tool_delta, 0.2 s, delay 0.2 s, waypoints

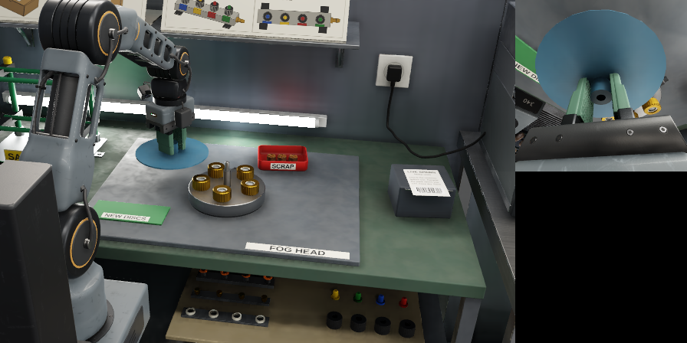R -172 579 1216, 0 100 1, 61 -1 79, 25. Base. Camera 698, 1 47 88, 100 -3 0

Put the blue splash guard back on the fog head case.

R395534486501499500494 B500500500
